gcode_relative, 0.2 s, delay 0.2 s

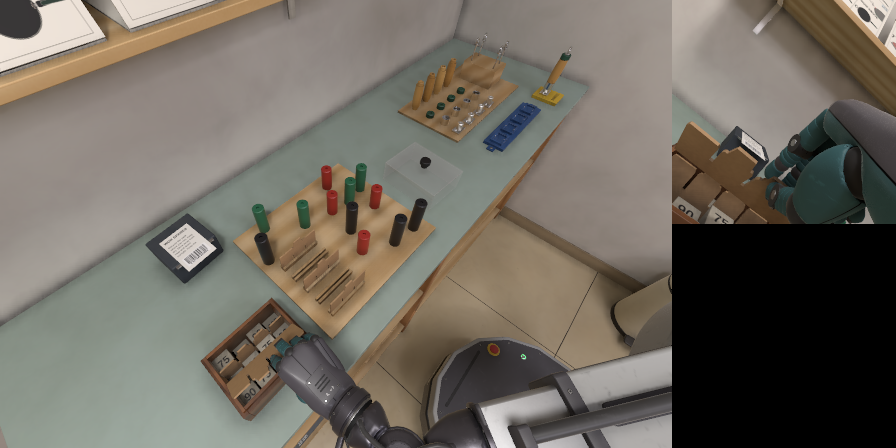R 587 450 990, 67 -2 -74, 75 2 67, 0, tips 15 41 122, 24 54 121, 5 53 123, -8 27 71, -18 30 65. Base. Camera 438 480 1538, 39 -43 -81, -74 -67 0

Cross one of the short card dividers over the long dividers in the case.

G91 G1 X8.3 Y-1.0 Z5.0 A1.1 B7.9 C1.0 S0.0
